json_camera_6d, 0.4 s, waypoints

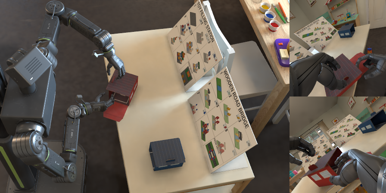R -189 -6 1941, 39 -65 65, 91 35 -21, 33, tips 13 17 104, 20 62 105, 5 62 105, -9 34 52, -18 33 48. L -156 -105 1910, -20 68 70, -89 -42 15, 35, tips 13 -15 105, 18 -62 105, 3 -64 105, -11 -67 102, -23 -69 92. Base. Camera 1680, 7 -55 -83
{"right": {"position": [-0.189, -0.006, 1.941], "rotation": [0.095, -0.678, -0.729, 0.914, 0.349, -0.206], "gripper": 0.033, "thumb": [0.013, 0.017, 0.104], "index": [0.020, 0.062, 0.105], "middle": [0.005, 0.062, 0.105], "ring": [-0.009, 0.034, 0.052], "little": [-0.018, 0.033, 0.048]}, "left": {"position": [-0.156, -0.105, 1.910], "rotation": [-0.400, 0.595, -0.697, -0.894, -0.421, 0.154], "gripper": 0.035, "thumb": [0.013, -0.015, 0.105], "index": [0.018, -0.062, 0.105], "middle": [0.003, -0.064, 0.105], "ring": [-0.011, -0.067, 0.102], "little": [-0.023, -0.069, 0.092]}, "base": [0.000, 0.000, 0.000]}

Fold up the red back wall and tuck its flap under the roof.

{"right": {"position": [-0.203, 0.047, 1.911], "rotation": [-0.320, -0.780, -0.537, 0.898, -0.070, -0.434], "gripper": 0.033, "thumb": [0.013, 0.017, 0.104], "index": [0.020, 0.063, 0.105], "middle": [0.005, 0.062, 0.105], "ring": [-0.009, 0.034, 0.056], "little": [-0.018, 0.033, 0.050]}, "left": {"position": [-0.155, -0.104, 1.911], "rotation": [-0.400, 0.595, -0.697, -0.894, -0.421, 0.153], "gripper": 0.042, "thumb": [0.013, -0.012, 0.105], "index": [0.018, -0.067, 0.106], "middle": [0.003, -0.066, 0.106], "ring": [-0.011, -0.068, 0.102], "little": [-0.023, -0.069, 0.092]}, "base": [0.000, 0.000, 0.000]}
